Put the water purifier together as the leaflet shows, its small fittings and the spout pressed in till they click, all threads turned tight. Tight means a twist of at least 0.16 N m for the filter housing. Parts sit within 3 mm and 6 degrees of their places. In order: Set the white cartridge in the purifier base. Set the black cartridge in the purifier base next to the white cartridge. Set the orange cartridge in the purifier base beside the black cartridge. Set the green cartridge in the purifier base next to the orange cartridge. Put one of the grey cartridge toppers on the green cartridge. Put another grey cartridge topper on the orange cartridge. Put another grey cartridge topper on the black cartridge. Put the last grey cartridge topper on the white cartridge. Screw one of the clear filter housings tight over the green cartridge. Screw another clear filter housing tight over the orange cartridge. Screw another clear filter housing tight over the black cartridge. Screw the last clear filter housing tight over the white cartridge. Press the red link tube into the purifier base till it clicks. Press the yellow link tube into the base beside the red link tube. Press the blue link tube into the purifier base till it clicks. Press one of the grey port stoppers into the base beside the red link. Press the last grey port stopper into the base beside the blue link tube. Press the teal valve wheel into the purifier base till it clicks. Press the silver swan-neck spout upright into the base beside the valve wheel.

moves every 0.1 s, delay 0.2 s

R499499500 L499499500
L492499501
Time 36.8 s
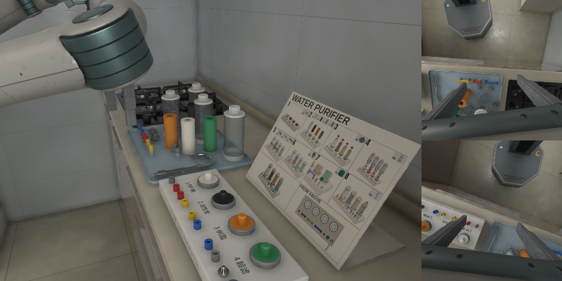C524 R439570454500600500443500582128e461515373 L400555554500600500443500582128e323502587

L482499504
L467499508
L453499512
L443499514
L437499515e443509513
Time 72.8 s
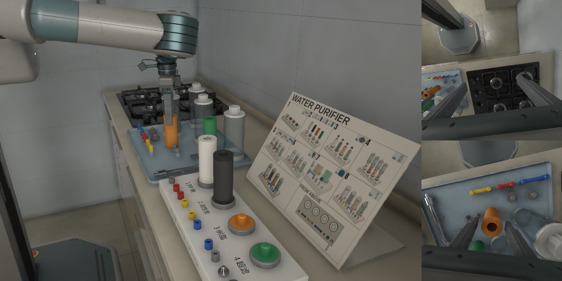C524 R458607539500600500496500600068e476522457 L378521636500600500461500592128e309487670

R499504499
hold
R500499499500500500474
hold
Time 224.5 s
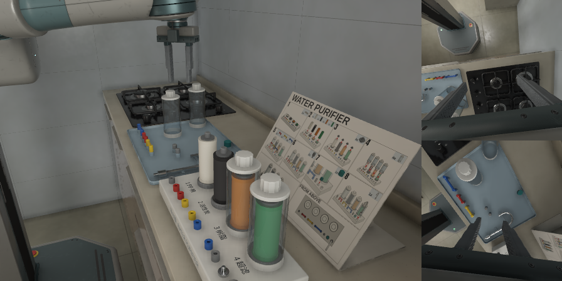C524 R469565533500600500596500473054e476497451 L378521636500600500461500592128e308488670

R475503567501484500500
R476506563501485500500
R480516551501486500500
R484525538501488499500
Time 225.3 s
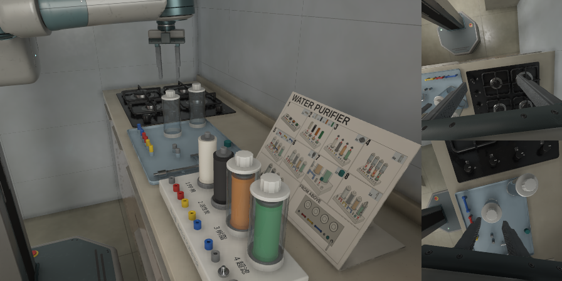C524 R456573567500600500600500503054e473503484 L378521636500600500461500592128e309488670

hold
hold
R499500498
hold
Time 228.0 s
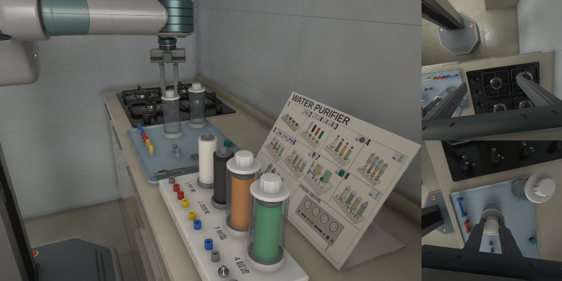C524 R456588568499600500600501504034e473511485 L378521636500600500461500592128e309488670

hold
hold
R500489498
R500476497500499499500
R501460494500494499500
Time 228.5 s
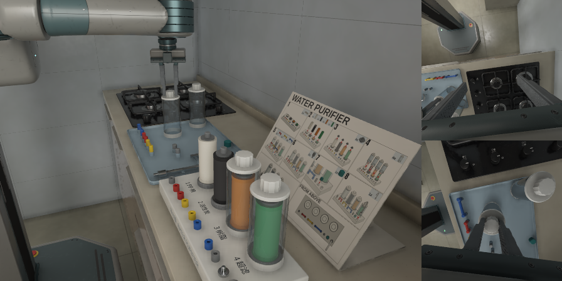C524 R456588567499600500600501504034e473511484 L378521636500600500461500592128e309488670

R503450488500488500500
R508450475500483500500
R513456461500480500500
R517463448500478500500
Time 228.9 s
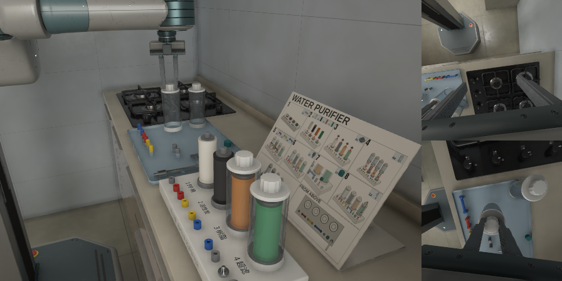C524 R457574565500600500599500514034e474503481 L378521636500600500461500592128e309488670

R520469439500477500500
R521472436500476501500
R522474434499476501500
R522474434499476500500e499488437
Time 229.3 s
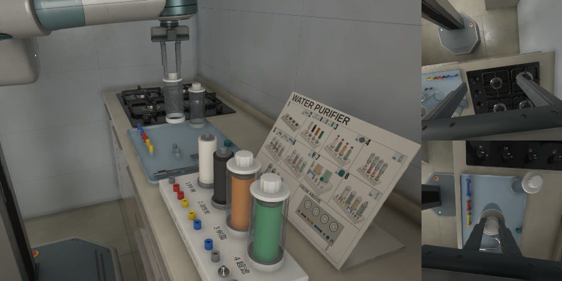C524 R462565550500600501594500535034e476498463 L378521636500600500461500592128e309488670

R522474434499476500500e496489437
R522474434500476500500e493491438
R522474434500476500500e490492438
R522474434500477500500e487493438
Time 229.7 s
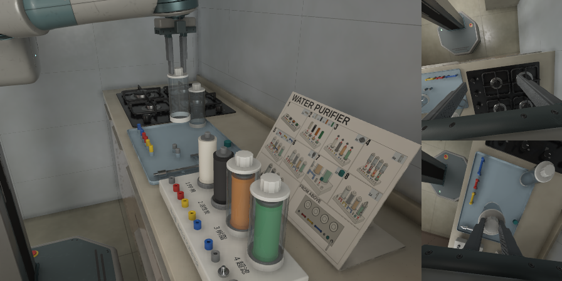C524 R470557530500600500581500558034e475494442 L378521636500600500461500592128e308488670

R522474434500477500500
R522474434500476500500
R522474434499476500500
R522475434499476500500
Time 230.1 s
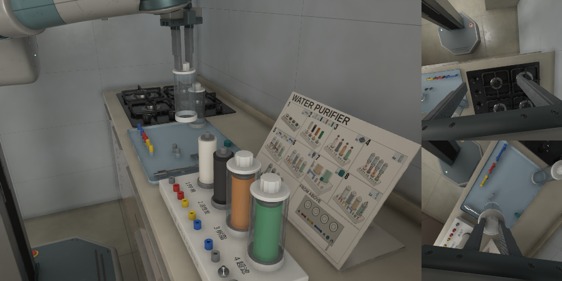C524 R478548506500600501561500579034e471492422 L378521636500600500461500592128e308488670

R522475434499476500500
R522474435500476500500e477497454
R522474434500476500500
R522475434500476500500
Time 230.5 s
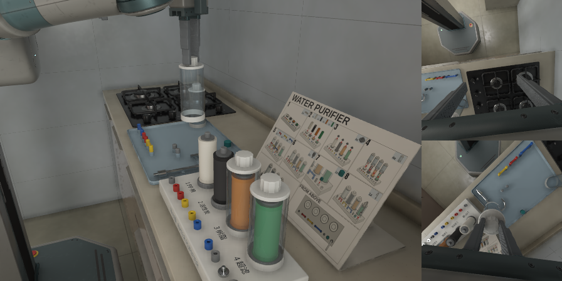C524 R484541488499600500541500591034e464492406 L378521636500600500461500592128e308488670

R522476434500476500500
R522478434499476499500e475492466
R522480433499476499500e475492468
R522481433499476499500e477494472
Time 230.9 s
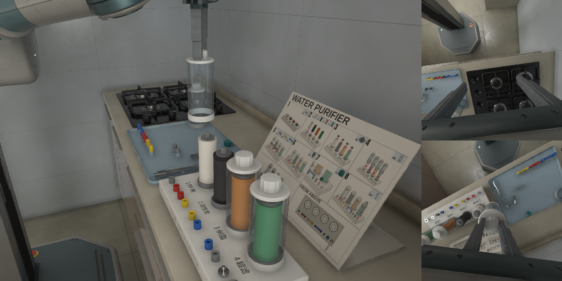C524 R492533468499600501516499599034e456492393 L378521635500600500461500592128e308488670

R522482433500476500500e480500476
R521485436500477500500
R520491441500479500500
R516503453499481499500
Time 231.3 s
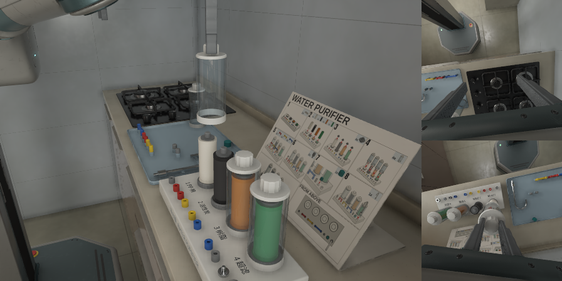C524 R500527444499600501486499599034e449490384 L378521635500600500461500592128e308488670

R511515465499484499500
R506523478499489499500
R503525488
R500518495500497500500
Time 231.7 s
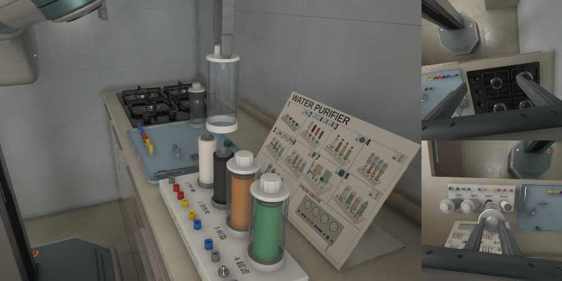C524 R505529432499600500469500595034e445493379 L378521635500600500461500592128e309488670

hold
R499503500
hold
hold
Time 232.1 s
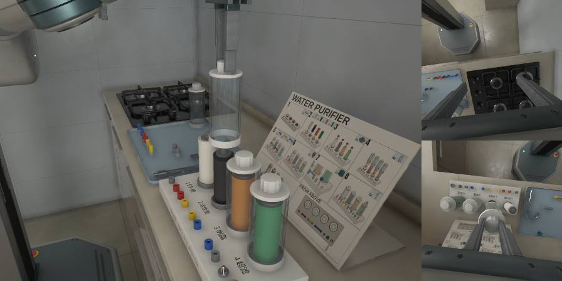C524 R505535430499600500466500594034e444495378 L379521635500600500461500592128e309488670

hold
hold
hold
R498498501
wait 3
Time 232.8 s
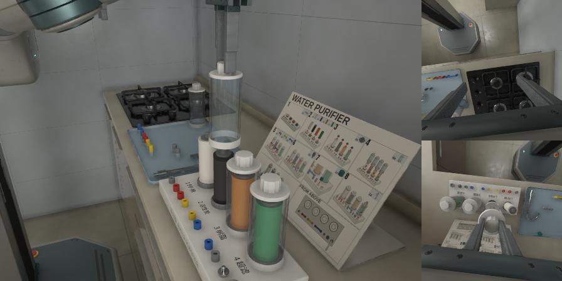C524 R505535430499600500466500594034e444495378 L378521635500600500461500592128e309488670

hold
R498503500
R496509500500500499500
R496519500
R497528500
R498539499
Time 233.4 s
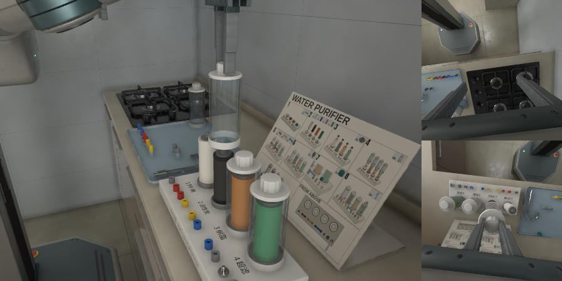C524 R505538430500600500466500594034e443496377 L378521635500600500461500592128e309488670

R499547499
R499552500e496513495
R499554500e496510496
R499551500e497509497
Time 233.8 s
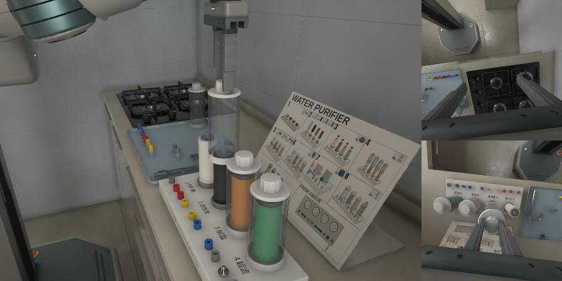C524 R505550430500600500466500594034e442501375 L378521635500600500461500592128e309488670

R498547499e499512498
R498538500e499511499
R498531500
R499524500
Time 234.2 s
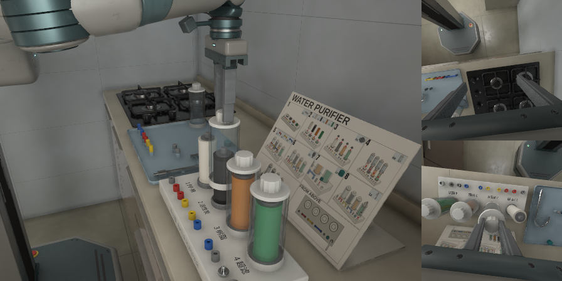C524 R505566430500600500466500594034e440504374 L378521635500600500461500592128e309488670

R499517500
R499510500
R498505500500503500500
R498501500500522500500
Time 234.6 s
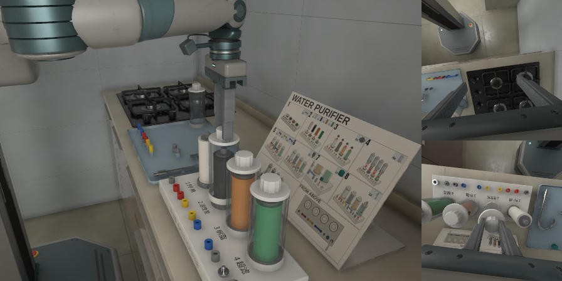C524 R505574430500600500466500594035e440506374 L378521635500600500461500592128e309488670

R499501500500543500500
R499501500500560500500
R499501500500567500500
R499501500500570500500e501499500
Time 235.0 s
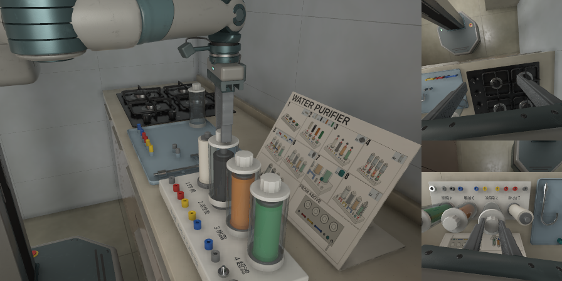C524 R504575430500600500491500600034e440506374 L378521635500600500461500592128e309488670

R499501500500571500500
R499501500500572500500
R499501500500572500500
R499501500500572500500
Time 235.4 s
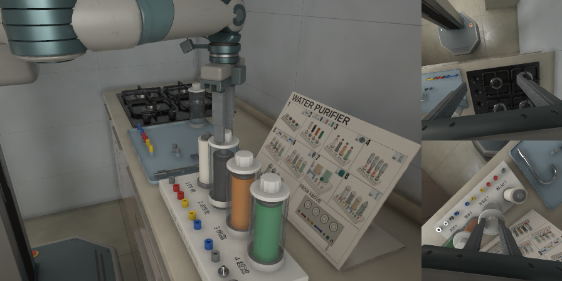C524 R504575430500600500569500572034e440506374 L378521635500600500461500592128e309487670

R499501500500572500500e501499501 Le500500500
R499501500500572500500
R499501500500572500500
R499501500500572500500
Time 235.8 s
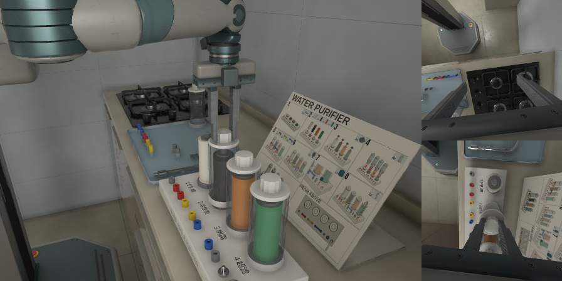C524 R504575430500600500600500502034e440506374 L378521635500600500461500592128e308487670

R499501500500572500500
R499501500500572500500
R498501500500572500500e502499501
R498501500500571500500 Le503503501
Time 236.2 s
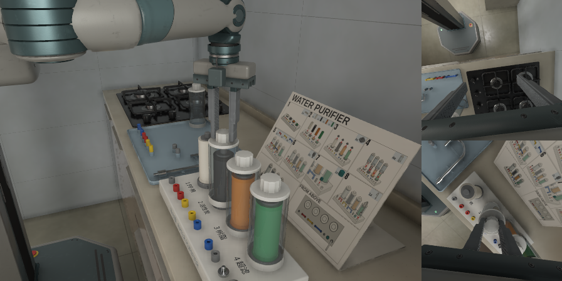C524 R505575430500600500572500431034e440506374 L378521635500600500461500592128e308487670

R498501500500571500500
R498501500500572500500e502499501
R498501500500572500500
R498501500500572500500
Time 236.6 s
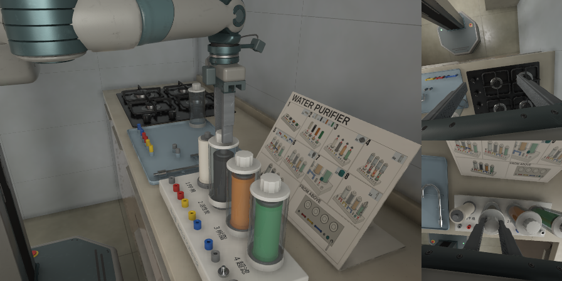C524 R505575430500600500513500401034e440506374 L378521635500600500461500592128e309488670

R498501500500572500500
R499501500500572500500
R499501500500572500500
R499501500500571500500e501498501 Le500500500
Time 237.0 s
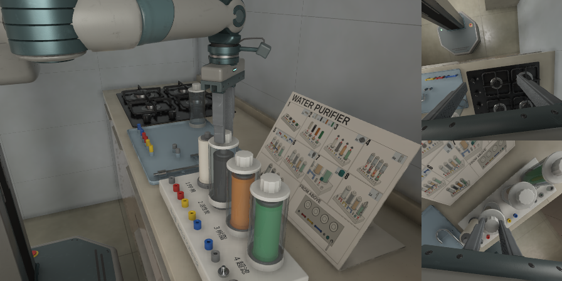C524 R505575430500600500431500427034e440506374 L378521635500600500461500592128e309488670

R499501500500571500500
R499501500500572500500
R499501500500568500500
R499501500500550500500
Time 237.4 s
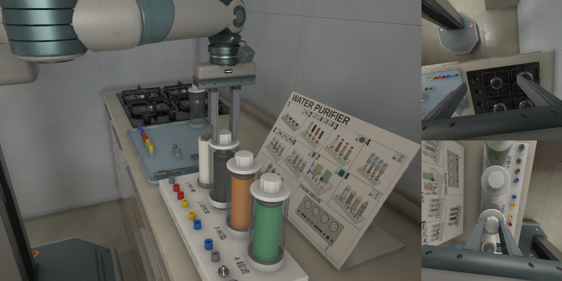C524 R504575430500600500400500496034e440506374 L378521635500600500461500592128e309488670

R499500500500529500500
hold
hold
hold
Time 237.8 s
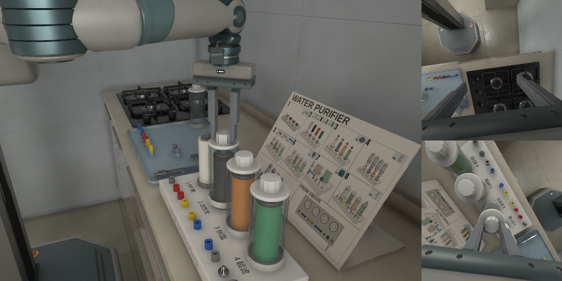C524 R504575430500600500407500538034e440506374 L378521635500600500461500592128e309488670

hold
R499499500500500500515
R499498500500497500500
R499497500500478500500
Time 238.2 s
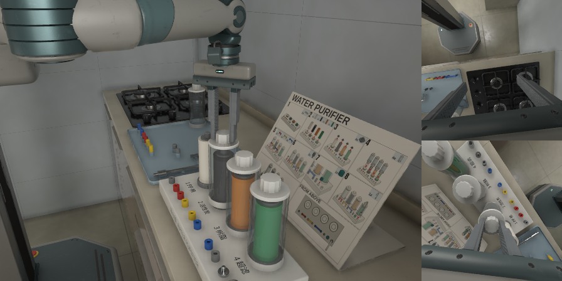C524 R504575430500600500408500540034e440506374 L378521635500600500461500592128e309488670

R499497500500456500500
R498498500500439500500
R498499500500431500500e501498501 Le502500500
R499499500500429500500
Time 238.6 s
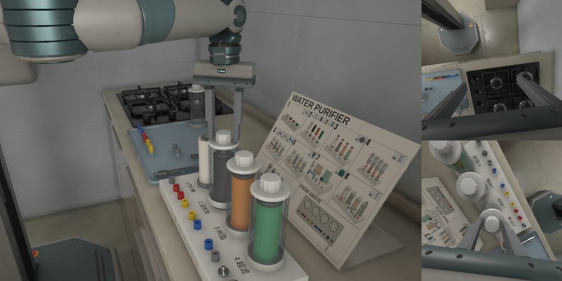C524 R504575430500600500400500504049e440507374 L378521635500600500461500592128e309488670

R499499500500428499500
R499499500500427500500
R499499500500427500500
R499499500500427500500e501499500
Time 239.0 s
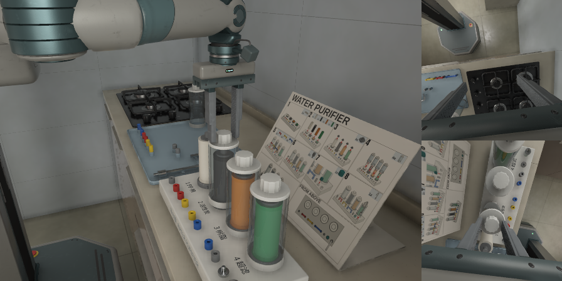C524 R504575430500600500426500433049e440506374 L378521635500600500461500592128e309488670

R499499500500427500500
R499499499500427500500
R499499499500427500500
R499499499500427500500
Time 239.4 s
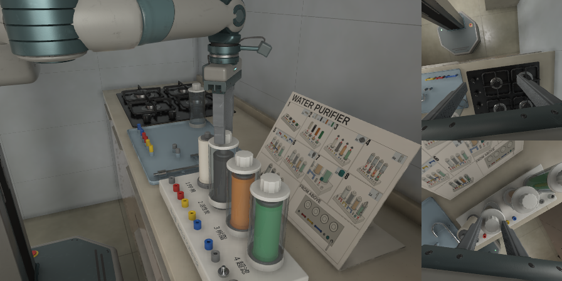C524 R504575430500600500497500400049e440506374 L378521635500600500461500592128e309487670

R499499500500427500500e501498501 Le500500500
R499499500500427500500
R499499500500428500500
R499499500500428500500
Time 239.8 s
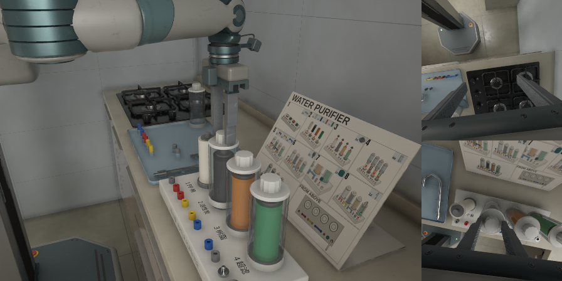C524 R504575430500600500570500428049e440506374 L378521635500600500461500592128e308487670

R499499500500427500500
R499499500500427500500
R499499500500427500500e502499501
R499499500500427500500 Le503502501
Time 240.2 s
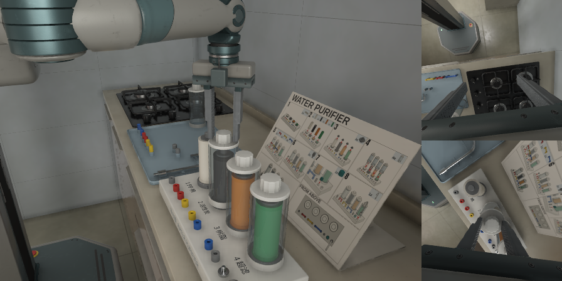C524 R504575430500600500599500490049e440506374 L378521635500600500461500592128e308487670

R499499500500427500500
R499499500500427500500
R499499500499427500500
R499499499499427500500e503498501
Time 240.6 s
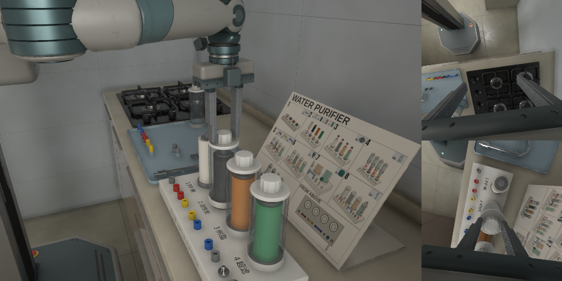C524 R505575430500600500570500572049e440506374 L378521635500600500461500592128e309488670

R499499500499427500500
R499499500500428500500
R498499500500431500500
R499499500500450500500
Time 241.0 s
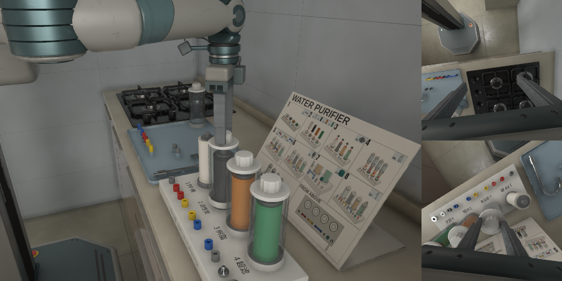C524 R505575430500600500497500600049e440506374 L378521635500600500461500592128e309488670

R499499499500471500500
hold
R499499500500496500460
R499499500500499500460
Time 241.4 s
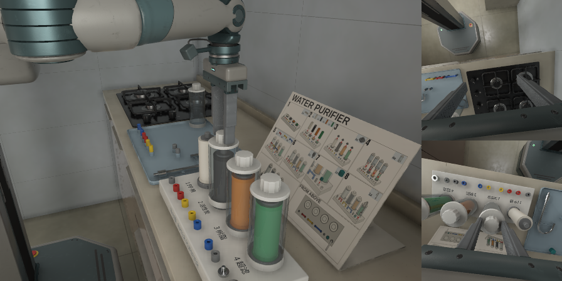C524 R504575430500600500456500590049e440506374 L378521635500600500461500592128e309488670

R499499500500500500460
hold
R499499500500504500500
R499499500500522500500
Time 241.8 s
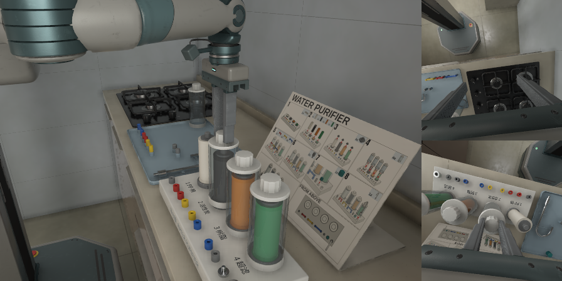C524 R504575430500600500454500589035e440506374 L378521635500600500461500592128e309488670

R499499500500544500500
R499499500500561500500e502498502 Le500500500
R499499500500569500500
R499499500500571500500
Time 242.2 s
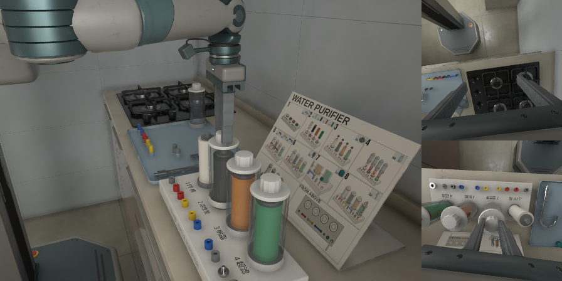C524 R504575430500600500499500600035e440506374 L378521635500600500461500592128e309488670

R499499500500572500500
R499499500500573500500
R499499500500573500500e502499501
R499499500500573500500
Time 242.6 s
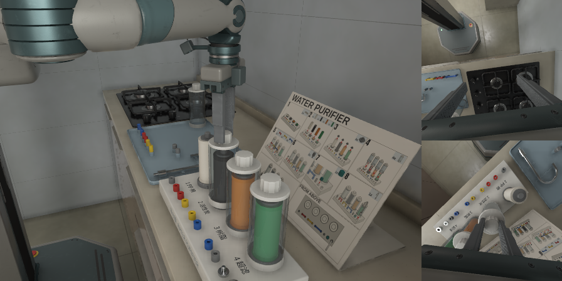C524 R504575430500600500570500571035e440506374 L378521635500600500461500592128e309487670

R499499500500573500500
R499499500500573500500
R499499500500573500500
R499499500500573500500e501498501 Le500500500
